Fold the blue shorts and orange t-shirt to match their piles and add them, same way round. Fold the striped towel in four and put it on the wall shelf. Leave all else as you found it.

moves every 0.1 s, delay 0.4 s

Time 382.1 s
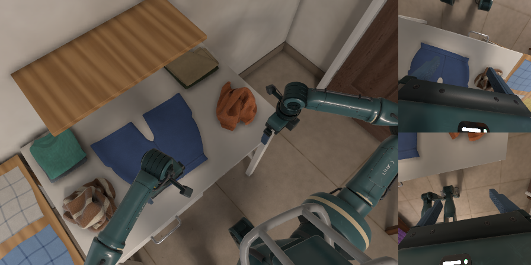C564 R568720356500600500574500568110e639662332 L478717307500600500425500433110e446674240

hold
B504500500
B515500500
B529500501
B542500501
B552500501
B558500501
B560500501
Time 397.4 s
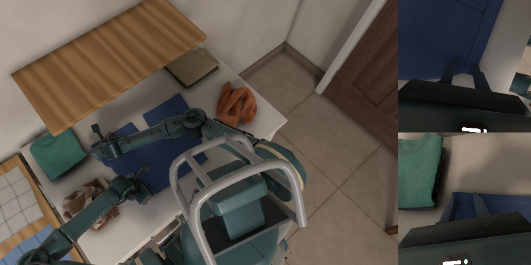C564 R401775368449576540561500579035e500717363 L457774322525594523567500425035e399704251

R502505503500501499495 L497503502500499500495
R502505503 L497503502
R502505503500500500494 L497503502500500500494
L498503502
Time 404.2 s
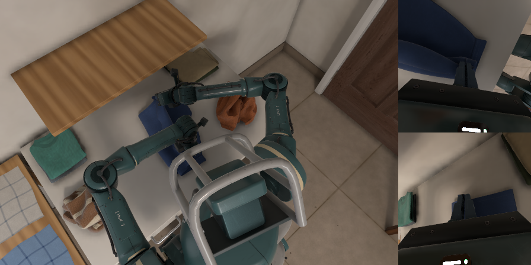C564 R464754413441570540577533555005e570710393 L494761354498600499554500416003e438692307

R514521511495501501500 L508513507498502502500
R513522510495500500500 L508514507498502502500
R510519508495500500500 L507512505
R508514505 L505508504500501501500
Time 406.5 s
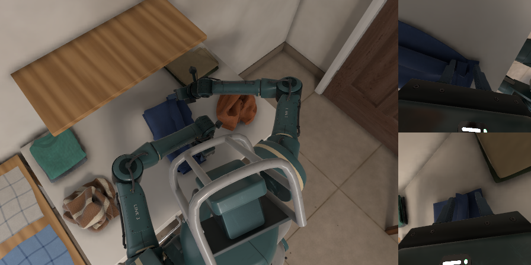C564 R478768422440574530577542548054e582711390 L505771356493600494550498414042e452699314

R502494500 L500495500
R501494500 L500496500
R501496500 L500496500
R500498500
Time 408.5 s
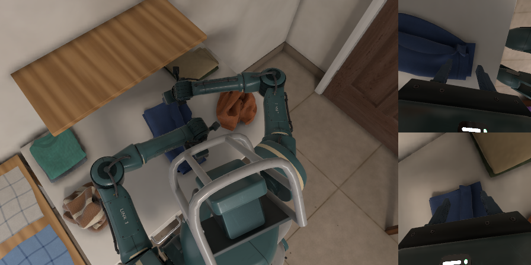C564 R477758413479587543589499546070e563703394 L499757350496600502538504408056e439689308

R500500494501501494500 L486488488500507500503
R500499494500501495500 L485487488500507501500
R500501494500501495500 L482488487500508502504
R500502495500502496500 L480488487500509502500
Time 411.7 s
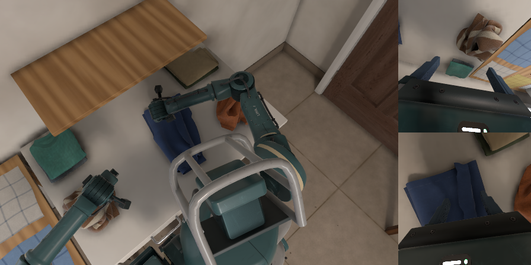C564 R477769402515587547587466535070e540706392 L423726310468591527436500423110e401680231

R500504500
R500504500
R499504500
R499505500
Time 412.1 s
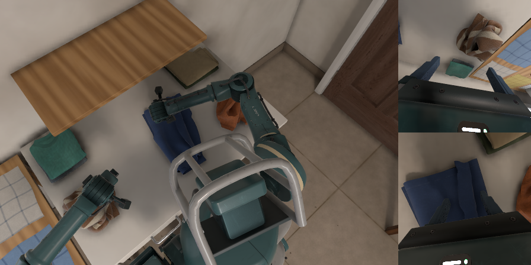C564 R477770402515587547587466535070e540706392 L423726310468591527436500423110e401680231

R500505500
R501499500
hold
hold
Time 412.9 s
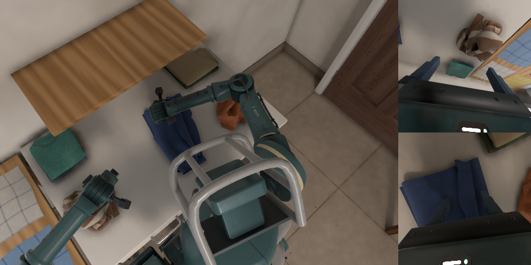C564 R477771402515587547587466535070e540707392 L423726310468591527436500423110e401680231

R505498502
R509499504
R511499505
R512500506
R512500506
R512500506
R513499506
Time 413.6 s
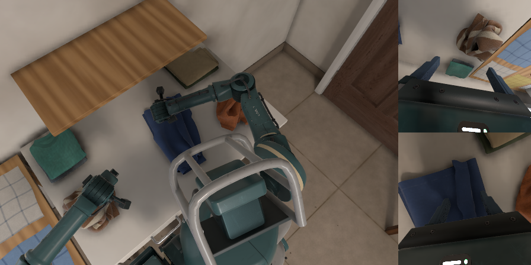C564 R480771403516587547587466535070e543707392 L423726310468591527436500423110e401680231

R512498505
R512496505
R512496506
R512496506
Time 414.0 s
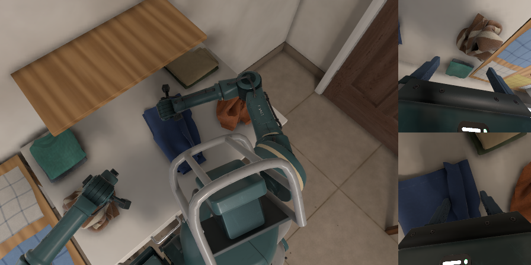C564 R485771406516587547587466535070e549706393 L423726310468591527436500423110e401680231

R511497506
R511497505
R512498505499500501500
R512499506499500503500
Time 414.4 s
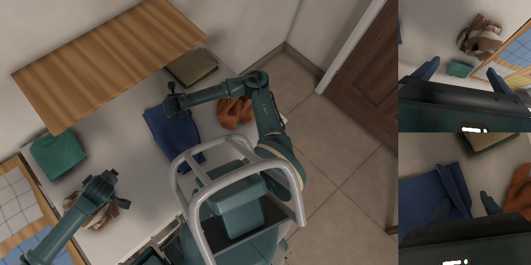C564 R490769408515587547587466535070e555705394 L423726310468591527436500423110e401680231

R512500506498500504500e518496500
R511499505498500505500
R511499505498500505500
R511499505498500504500
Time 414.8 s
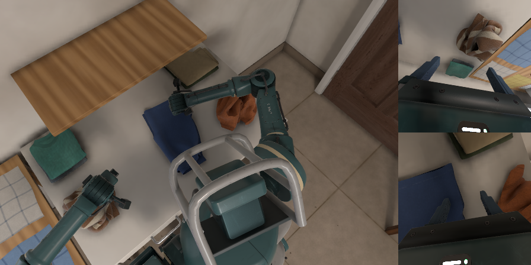C564 R495768411514588546587467536070e561705394 L423726310468591527436500423110e401680231

R510497505498499504500
R508495505498499505500
R508493504498499505500
R508492504498498505500
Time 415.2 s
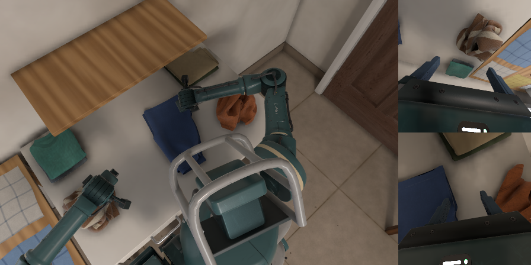C564 R500768413508590544590474536070e570704394 L423726310468591527436500423110e401680231

R506492504498498504500
R504494502
R502497501499499501500
hold
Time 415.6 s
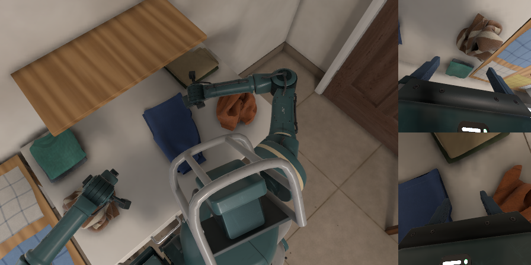C564 R504765415501591541590482539070e578702392 L423726310468591527436500423110e401680231

hold
hold
hold
R498495492500499501497
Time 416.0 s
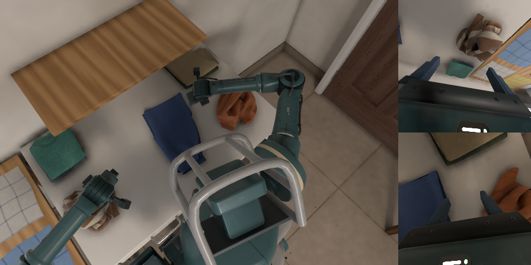C564 R506763416497592539590486541070e581702392 L423726310468591527436500423110e401680231

R495490482500498502495
R492486472500497503500
R490484465500496503497
R489485462500496504500
R490489462500496504500e492495502
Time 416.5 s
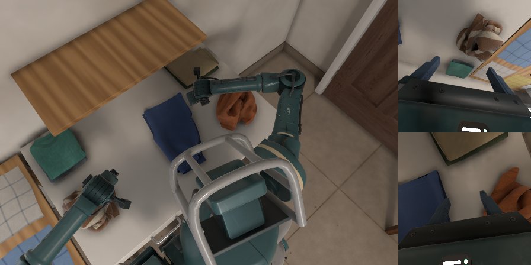C564 R505762413495592539590487542065e582701392 L423726310468591527436500423110e401680231

R491492462500496503500
R492495462500496503497
R493498462500496503500
R494501462501496503500
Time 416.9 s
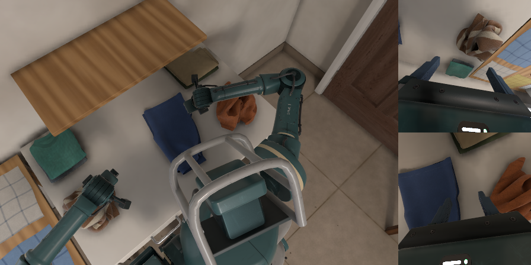C564 R501755398488591539588491547062e579700392 L423726310468591527436500423110e401680231

R493505462501496503500
R494509463500497502497
R495512463500497502500e472507502
R496516462500497503500
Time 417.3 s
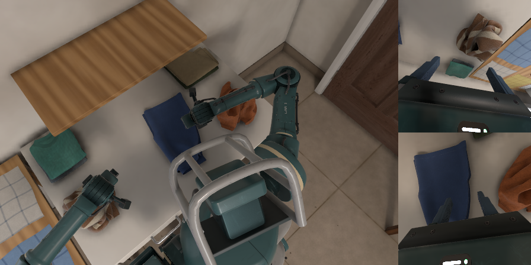C564 R497753382482590539585495552059e573701394 L423726310468591527436500423110e401680231

R496519463500497503500
R497521464500498502500
R498519471500498501500
R498515479
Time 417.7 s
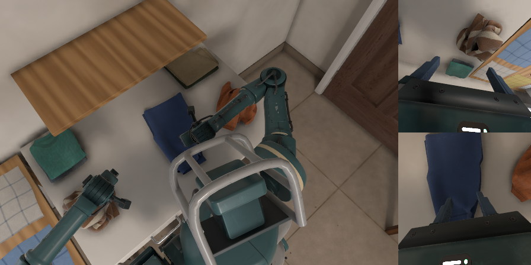C564 R495758365477589539583498556056e561705394 L423726310468591527436500423110e401680231

R499508489
R500503497
hold
R500500500
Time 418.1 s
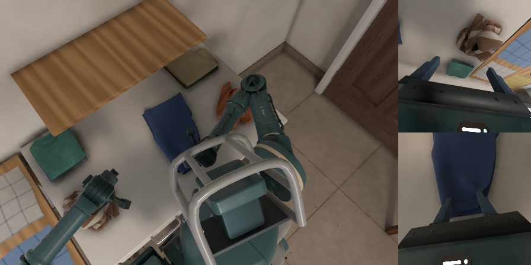C564 R494766351473589538581500558056e549713392 L423726310468591527436500423110e401680231

hold
R499502500
R499504501499500499500
R499506501497500498500
R498507502497500498500
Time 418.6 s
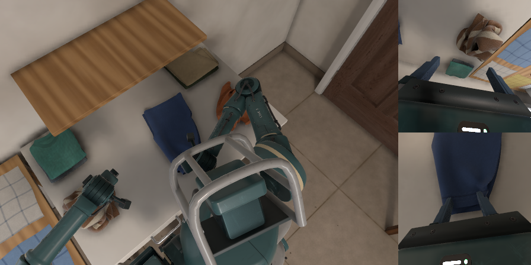C564 R494767349473589538581500558056e548714392 L423726310468591527436500423110e401680231

R498508502496499498497
R498509502496500497500
R498507501497500498500
R498505501498500499500e500498500
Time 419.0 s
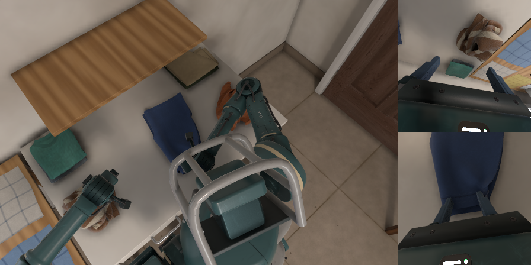C564 R493770350475590535581500559056e549714392 L423726310468591527436500423110e401680231

hold
hold
hold
R500500500500500500503
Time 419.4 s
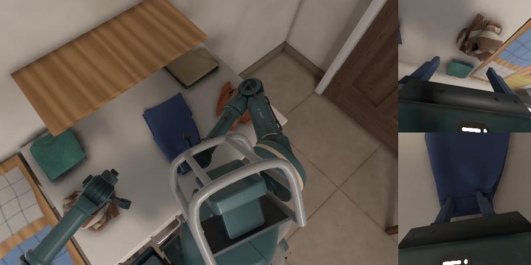C564 R492773350478593531581500559053e550715392 L423726310468591527436500423110e401680231

R500500500500500500503
R499500500
R499500500500500500497
hold
hold
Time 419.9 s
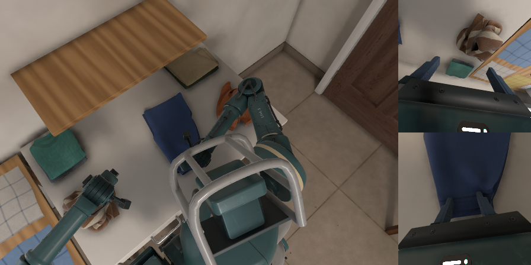C564 R492773350478593530581500559056e550714392 L423726310468591527436500423110e401680231

hold
hold
hold
R500501500
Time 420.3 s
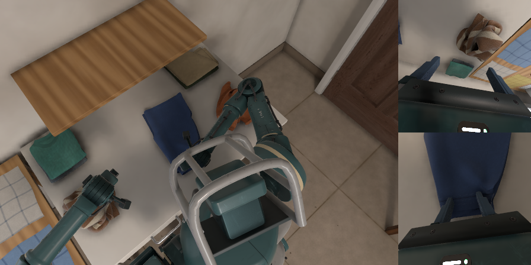C564 R492773350478593530581500559053e550714392 L423726310468591527436500423110e401680231

R500502500500500500503
R500503500
R500503500500500500497
R500504500
R500504500
R500504500
hold
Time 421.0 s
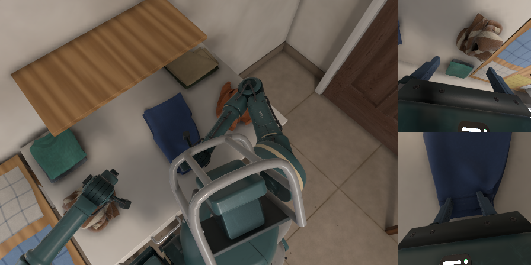C564 R492774350478593530581500559056e550715392 L423726310468591527436500423110e401680231

hold
hold
hold
hold
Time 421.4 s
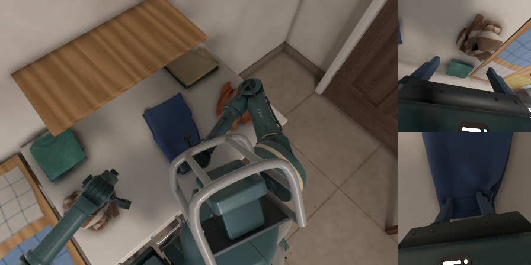C564 R492774350477592531581500559054e550715392 L423726310468591527436500423110e401680231

hold
hold
R500503501500500499495
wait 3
R501503500500500500493
hold
hold
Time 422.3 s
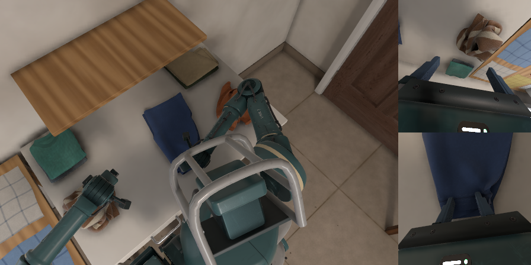C564 R492774350478593531581500559049e550715392 L423726310468591527436500423110e401680231

hold
R501503500499500499494
hold
hold
hold
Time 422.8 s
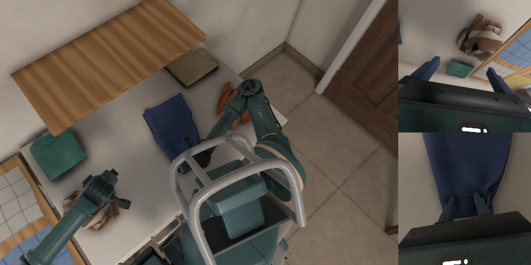C564 R492774350477592531581500559043e550715392 L423726310468591527436500423110e401680231

R501503501500500500493
hold
R501504500500500499500
hold
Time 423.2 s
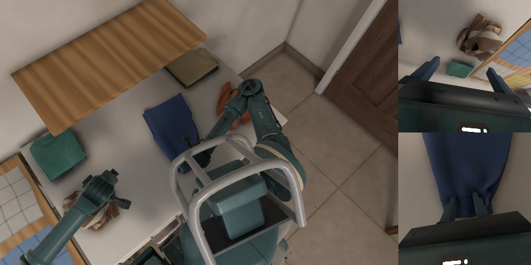C564 R492774350478593530581500559037e550715392 L423726310468591527436500423110e401680231

R501503500500500499493
hold
hold
hold
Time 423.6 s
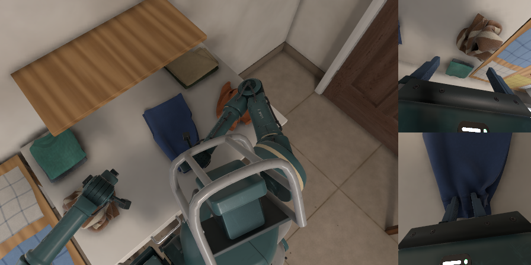C564 R492774350477592531581500559031e550715392 L423726310468591527436500423110e401680231

R501503500499500500493
hold
hold
R501504500500500499500
R501503500500500499493
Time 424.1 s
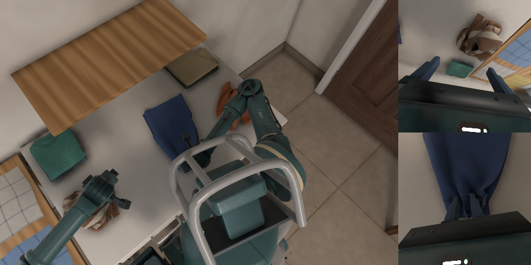C564 R492774350477592531581500559018e550715392 L423726310468591527436500423110e401680231

hold
hold
hold
R501504501500500499494
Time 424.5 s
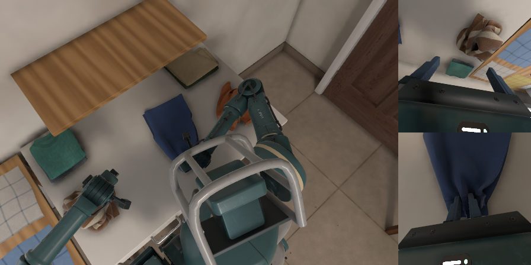C564 R492774350477592531581500559014e550715392 L423726310468591527436500423110e401680231

hold
R500503500
hold
R501503500499500500495
hold
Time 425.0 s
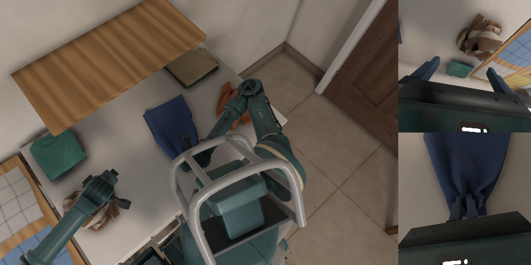C564 R492774350477592531581500559010e550715392 L423726310468591527436500423110e401680231

hold
hold
hold
hold
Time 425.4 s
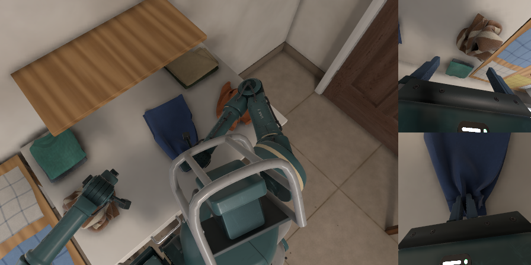C564 R492774350477592531581500559009e551715392 L423726310468591527436500423110e401680231

hold
R500504500
hold
R501503500
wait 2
R500498501
R500492501501501499500
R498484502501501500500
R497479504501500501500
R497477505501500501500
R496478505
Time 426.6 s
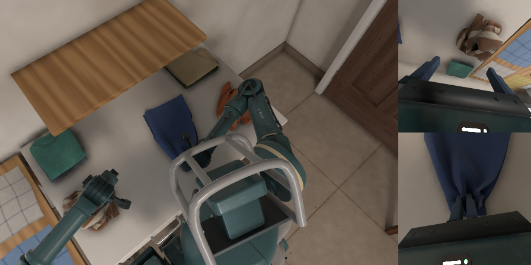C564 R492773351478593531581500559009e550715392 L423726310468591527436500423110e401680231

R494478507
R494479508e501485502
R493479510e502484502
R492480511499500499500e503486502
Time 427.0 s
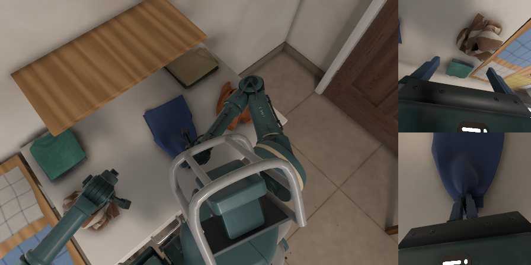C564 R490764352477592532581500559009e550710393 L423726310468591527436500423110e401680231

R491481512e502488501
R490482513499500499500e502489501
R490485514499500499500e503492501
R490487514499500499500e501494500
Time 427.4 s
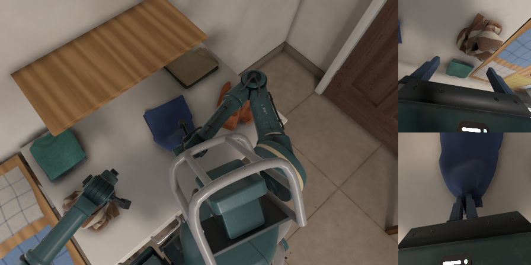C564 R488755356477592532581500559009e551704394 L423726310468591527436500423110e401680231

R489489514499500499500e501493501
R488489515498500499500
R487490517498500498500
R487491518498500498500
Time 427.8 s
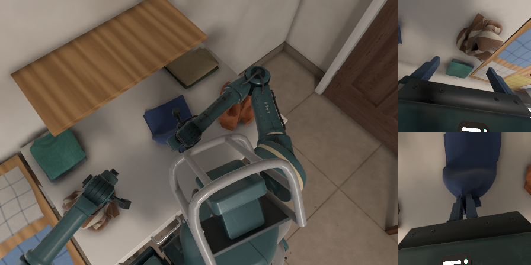C564 R483748362479593530581500559009e552700394 L423726310468591527436500423110e401680231

R486493517498500499500
R486494517498500499500
R487496518
R487498519
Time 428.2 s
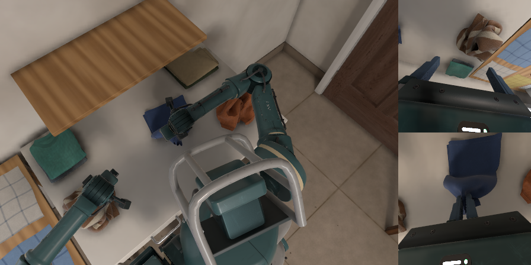C564 R478744369481594527581499559009e551697394 L423726310468591527436500423110e401680231

R487501518
R486504518
R486506518501501501500
R487508517502501501500
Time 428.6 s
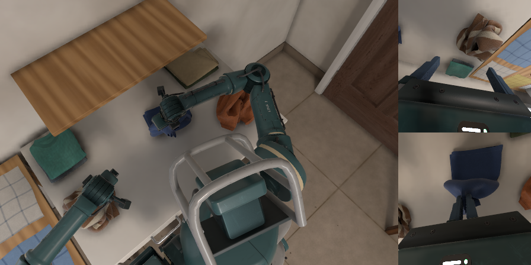C564 R472742377482595525581499559009e549697394 L423726310468591527436500423110e401680231

R490508514502500502500
R492506510e498499500
R496503506501500501500
hold
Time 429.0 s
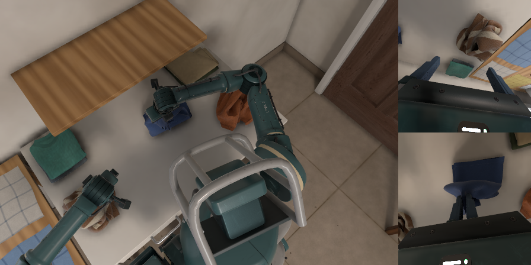C564 R466744385482595526581499558009e546698393 L423726310468591527436500423110e401680231

hold
hold
hold
hold
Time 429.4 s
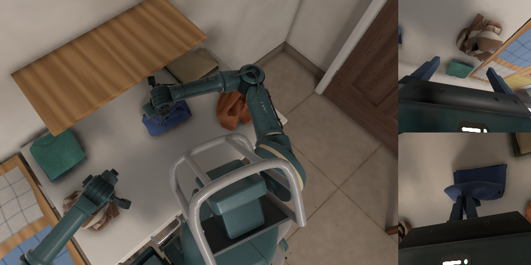C564 R463746389480594528581500559009e546698393 L423726310468591527436500423110e401680231

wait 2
R500503500499500499500
R501507499498500498500
R501511498497500498500
R501513498496500498500
R501515498495500497500
R501515498495500496500
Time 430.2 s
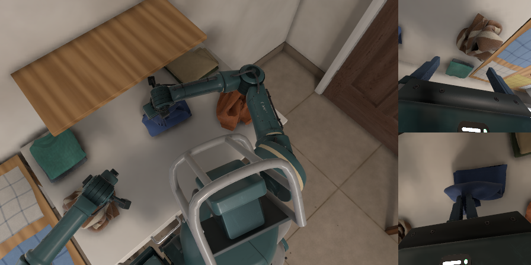C564 R463747389481595527581500559009e546699393 L423726310468591527436500423110e401680231

R500514500495500496500
R499513501495499496500
R498513503495500496500
R497513504494500496500
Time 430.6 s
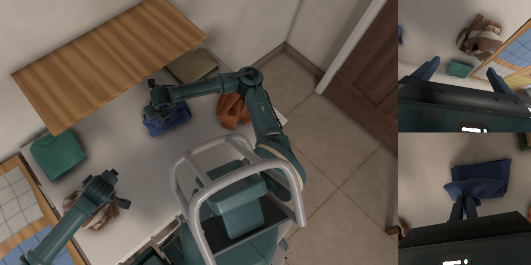C564 R464753388485597521581500559009e545702393 L423726310468591527436500423110e401680231

R497510504495500497500
R497507503497500498500
hold
hold
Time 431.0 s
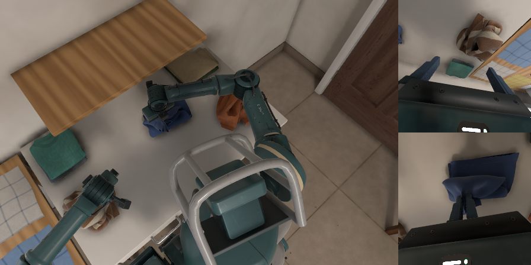C564 R463759389491599513581500559009e542705392 L423726310468591527436500423110e401680231

R500500500500500500500
hold
R500500500500500500520
R500502500
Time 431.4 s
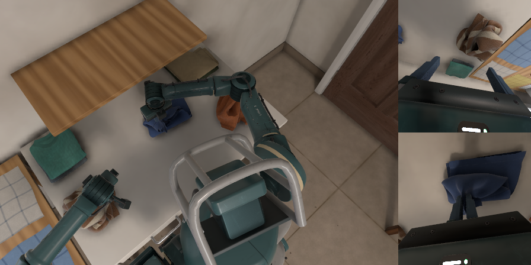C564 R463761390494599509581500559009e540706392 L423726310468591527436500423110e401680231

R500503500500500500540
R500499500501500501540
R500494500503500502540
R501492500504500503535
R501493499504500503528
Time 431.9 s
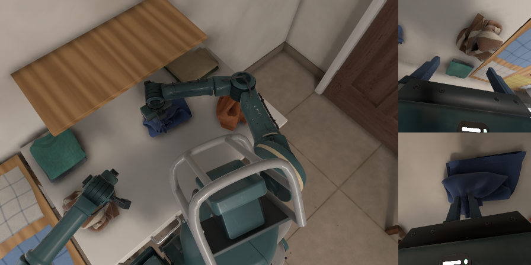C564 R463762390494599509581500559028e540706392 L423726310468591527436500423110e401680231

R502493498504500503500
R502493498504500503500
R502493498504500503500
R503493497504500503500
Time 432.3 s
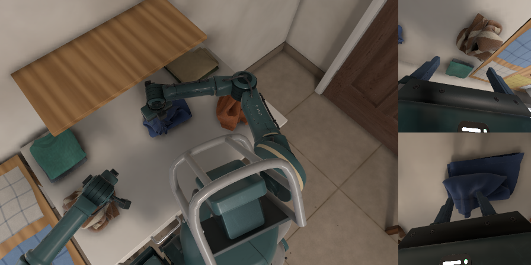C564 R463760390491599513581500559064e542705392 L423726310468591527436500423110e401680231

R503494496504500503500
R504494496504500503500
R504494496503500502500
R505495495503500502500e504493501
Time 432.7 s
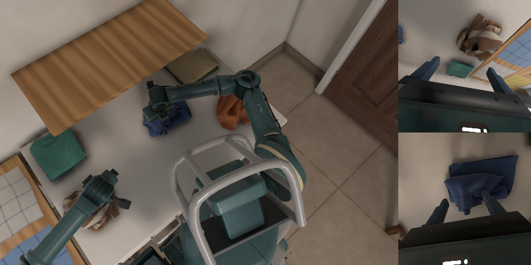C564 R464756389486597519581500559078e545704393 L423726310468591527436500423110e401680231

R505495494503500502500e505495501
R506495494503500502500e506499501
R506496494503500502500e506500501
R506497494502500502500e506499501
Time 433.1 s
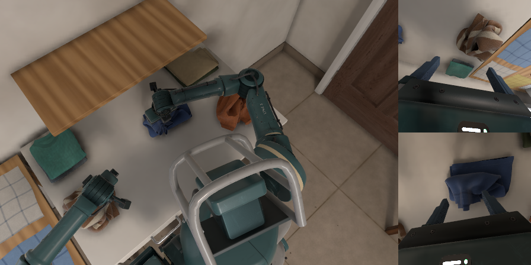C564 R465754387482595524581500559078e547702394 L423726310468591527436500423110e401680231

R505498494502500501500e504497501
R504498495e503498501
hold
R501499499500500501500
